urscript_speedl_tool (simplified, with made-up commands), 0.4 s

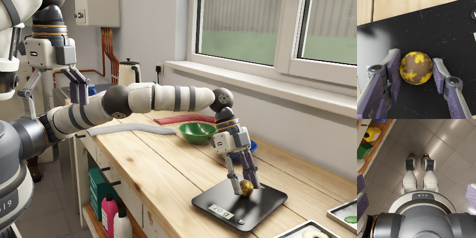R -250 178 588, 0 100 0, -41 0 -91, 120. L 185 391 670, 28 88 -37, -84 4 -54, 41. Camera 439, 1 31 95, 100 -3 0

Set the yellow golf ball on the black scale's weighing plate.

right: speedl(in_tool([0.000, 0.000, 0.000, 0.00, 0.00, 0.00]), a=5)
right: rq_move(0)
left: speedl(in_tool([0.000, 0.000, 0.000, 0.00, 0.00, 0.00]), a=5)
left: rq_move(133)
